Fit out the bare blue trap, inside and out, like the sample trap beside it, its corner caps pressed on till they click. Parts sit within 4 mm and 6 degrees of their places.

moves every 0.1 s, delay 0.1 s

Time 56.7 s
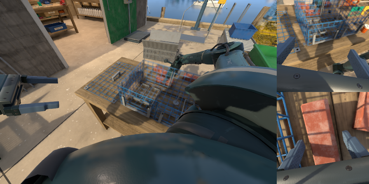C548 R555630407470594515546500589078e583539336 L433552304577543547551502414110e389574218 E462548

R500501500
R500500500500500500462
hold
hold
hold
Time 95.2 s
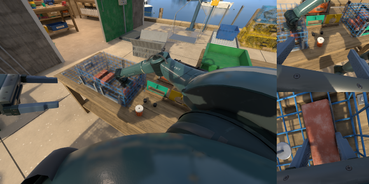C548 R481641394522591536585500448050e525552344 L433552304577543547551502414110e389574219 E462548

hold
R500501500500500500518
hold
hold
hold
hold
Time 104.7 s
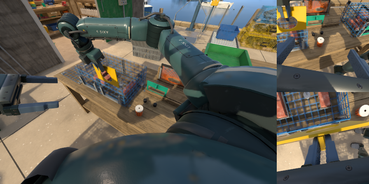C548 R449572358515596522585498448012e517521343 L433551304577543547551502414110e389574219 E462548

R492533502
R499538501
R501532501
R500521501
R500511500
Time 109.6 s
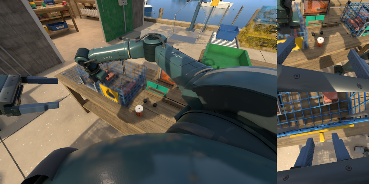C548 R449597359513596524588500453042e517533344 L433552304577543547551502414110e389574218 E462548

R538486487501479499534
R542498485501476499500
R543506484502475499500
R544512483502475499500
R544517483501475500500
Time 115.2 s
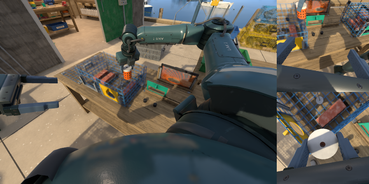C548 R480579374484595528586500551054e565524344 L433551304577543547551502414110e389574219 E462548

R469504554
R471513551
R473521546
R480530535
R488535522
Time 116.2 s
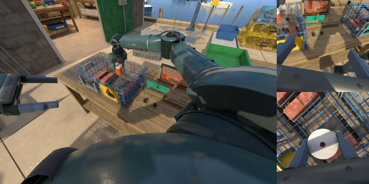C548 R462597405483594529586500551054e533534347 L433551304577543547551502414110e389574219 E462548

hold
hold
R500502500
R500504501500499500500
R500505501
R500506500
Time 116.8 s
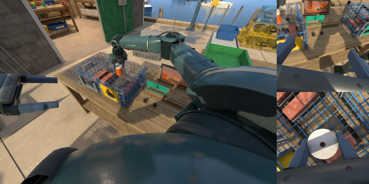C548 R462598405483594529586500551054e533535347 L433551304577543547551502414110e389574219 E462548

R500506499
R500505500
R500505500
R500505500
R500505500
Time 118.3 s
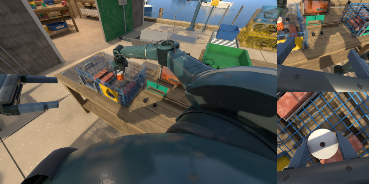C548 R462613405483594529586500551054e530541347 L433551304577543547551502414110e389574219 E462548

R500526499
R500521500
R500514500
R500506500
hold
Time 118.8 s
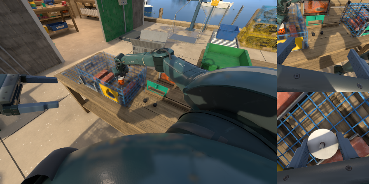C548 R462625405483594529586500552054e527548345 L433551304577543547551502414110e389574219 E462548

hold
R500500500500501500519
hold
hold
hold
hold
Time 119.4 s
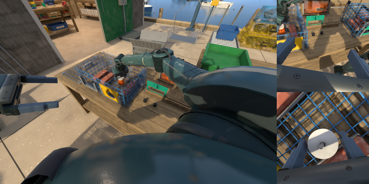C548 R462625405483594529586500551072e527548345 L433551304577543547551502414110e389574219 E462548

hold
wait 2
R500489500
R500476500
R502464500
R506458501500499500469e515476506
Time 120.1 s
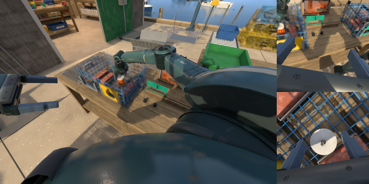C548 R462618405483594529586500551073e528546346 L433551304577543547551502414110e389574219 E462548

R518459502500498500500e525476506
R531463503500496500500e537479504
R543469504500495500500e544483502
R551475505500494500500
R555481505500493500500
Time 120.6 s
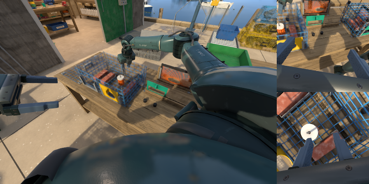C548 R478598407481594528583499556042e545534348 L433551304577543547551502414110e389574219 E462548

R556484505500493501500
R557487505500494501500
R558489505500494500500
R558491505500493500500
R559492505500493500500
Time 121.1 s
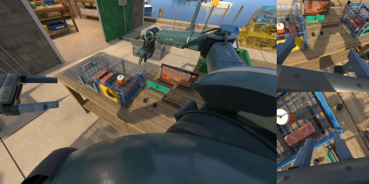C548 R509590409477594526575500566042e572532342 L433551304577543547551502414110e389574219 E462548

R559494505500493500500
R559495505500493500500
R559496505500493500500
R559497505500493500500
R559498505500493500500
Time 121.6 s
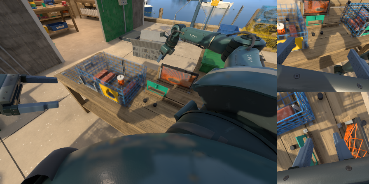C548 R542587412473593523565501576042e588532333 L433551304577543547551502414110e389574219 E462548

R559500505500493500500
R558503505500493500500
R557506505501494500500
R549511504501494500500
R539516503500495500500
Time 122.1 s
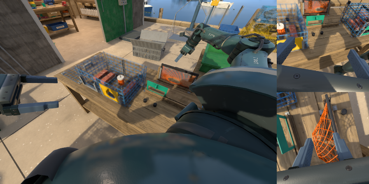C548 R574588415469593520556501583042e593533329 L433551304577543547551502414110e389574219 E462548

R524518503500497500500
R512516501
R505509500
R502503500
hold
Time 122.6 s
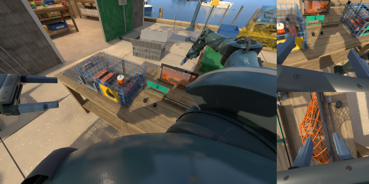C548 R583595416468593519552501585042e589535332 L433551304577543547551502414110e389574219 E462548

hold
hold
B502497502
B504494504
B504494503
hold
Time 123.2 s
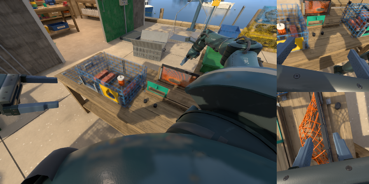C548 R583595416468593519552501585042e589535332 L433551304577543547551502414110e389574218 E462548

hold
hold
hold
hold
hold
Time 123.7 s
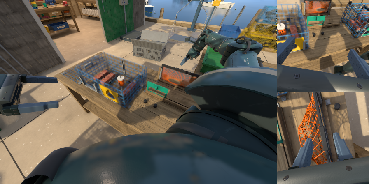C548 R583595416468593519552501585042e589535332 L433551304577543547551502414110e389574219 E462548

hold
R500509500
R500520499
R499525499
R500525499
R500522499
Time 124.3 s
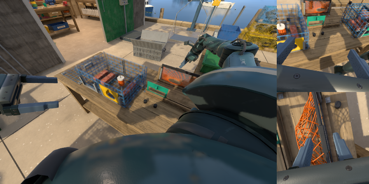C548 R583602416468593519552501585042e588538333 L433551304577543547551502414110e389574219 E462548

R500519500
R500514500
R500510500
R500505500
hold
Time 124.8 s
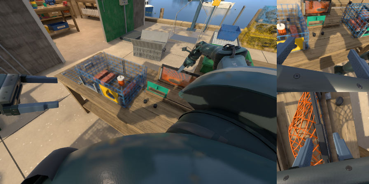C548 R583612416468593519552501585042e585542334 L433551304577543547551502414110e389574219 E462548

hold
R500499500501500500465
hold
hold
hold
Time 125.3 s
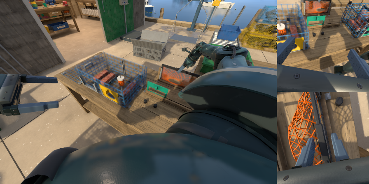C548 R583612416468593519552500585030e586541334 L433551304577543547551502414110e389574219 E462548

hold
hold
hold
hold
R500489500
R500477500
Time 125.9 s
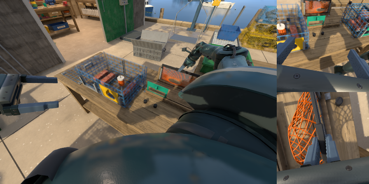C548 R583612415468593519552500585014e586541334 L433551304577543547551502414110e389574219 E462548

R500462500
R500452500
R500446500
R500446500
R497450499500501501500
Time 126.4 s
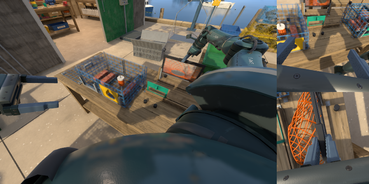C548 R583587416468593519552500585014e591534331 L433551304577543547551502414110e389574219 E462548

R492456498500504501500
R480462495500509500500
R468467492500515500500
R461473490500518500500
R458478490500520501500
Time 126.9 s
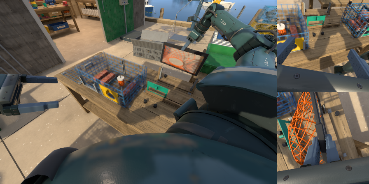C548 R573565413473593525566499575014e595530327 L433551304577543547551502414110e389574219 E462548

R456482489500520501500
R455485489499520501500
R456487488499520501500
R456488488500521501500
R457489488500521500500e485493511
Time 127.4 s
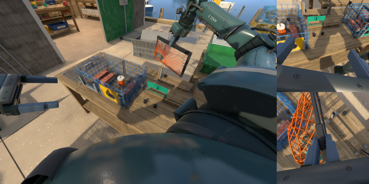C548 R549557407484593534590499544014e595530326 L433551304577543547551502414110e389574219 E462548

R457490488499520500500
R457491488499520501500
R457493488499521501500
R457493487500521500500
R457493487500520500500
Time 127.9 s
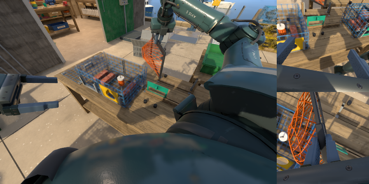C548 R525552400498593537600499506014e584526335 L433551304577543547551502414110e389574219 E462548

R457493487500520501500
R457494487500521501500
R457496487500521500500
R458498487500520500500e456489511
R461501488500518500500e459488507
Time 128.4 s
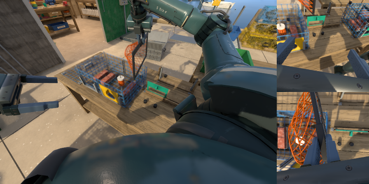C548 R502549393513593536595499468014e563521344 L433551304577543547551502414110e389574219 E462548

R467504489500515501500e467486503
R477508492500511501500e477489501
R487509496500507501500e487493500
R494507498e494496500
hold
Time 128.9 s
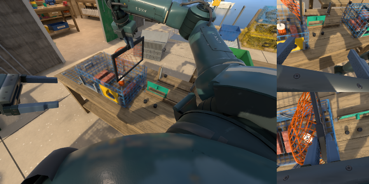C548 R488553388520593532585499448014e547515346 L433551304577543547551502414110e389574219 E462548

R500499500500500500500
R500499500
B501500500
B507503500
B519507500
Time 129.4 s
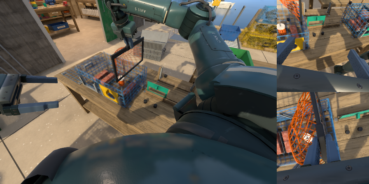C548 R488553388520593532585499448014e547515346 L433551304577543547551502414110e389574219 E462548

B532512500
B543516500
B551519500
B555521500
B554521500
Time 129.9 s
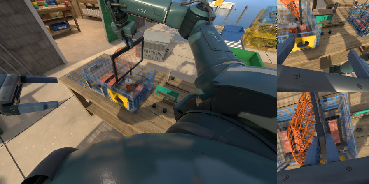C548 R488553388520593532585499448014e549515344 L433551304577543547551502414110e392574217 E462548

B550519500
B544517500
B534513500
B521508500
B508503500
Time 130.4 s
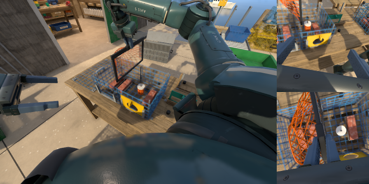C548 R488553388521593532585499448014e549515345 L433552304577543547551501414110e391574218 E462548

hold
hold
hold
hold
hold
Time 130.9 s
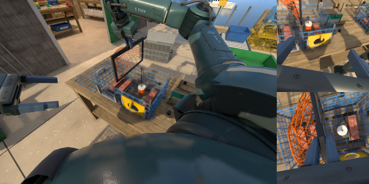C548 R488553388520593532585499448014e547515346 L433551304577543547551502414110e389574219 E462548

hold
hold
R500502500
R500512500
R501521501
R501521501
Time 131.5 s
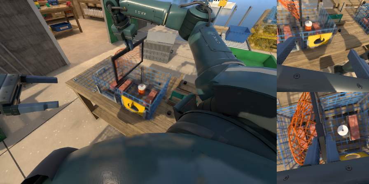C548 R488556388520593532585499448014e547516346 L433551304577543547551502414110e389574219 E462548

R500516500
R500508499
R500502500
hold
hold
hold
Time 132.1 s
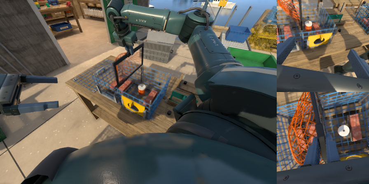C548 R488562388520593532585499448014e548519347 L433551304577543547551502414110e389574219 E462548

R500502500501500500500
R499504500
R499505500
R499505500
R500506500
R500506500
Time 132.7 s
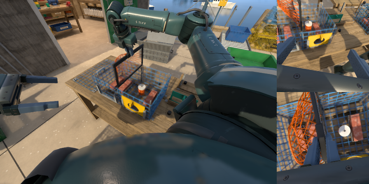C548 R488564389520592532585500448014e548520347 L433551304577543547551502414110e389574219 E462548

R501505500
R500505500
R500505500
R500505500
R500505500
